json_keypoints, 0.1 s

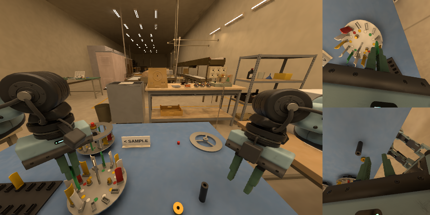R 413 -217 155, -12 24 -96, -87 -49 -1, 28. L 437 212 183, 0 1 -100, -71 70 1, 5. Base. Camera 228 -5 433, 94 -4 -35, -5 -100 0
{"right": {"points": [427.9, -246.2, 270.3, 434.4, -205.5, 155.1, 392.2, -229.2, 154.5]}, "left": {"points": [437.5, 211.4, 303.1, 428.1, 221.0, 183.2, 446.0, 203.3, 183.0]}, "base": [0.0, 0.0, 0.000]}

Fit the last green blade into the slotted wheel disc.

{"right": {"points": [428.0, -246.0, 270.2, 434.5, -205.1, 155.0, 392.3, -228.8, 154.4]}, "left": {"points": [436.5, 191.5, 270.1, 429.9, 199.1, 150.1, 442.3, 183.4, 150.1]}}
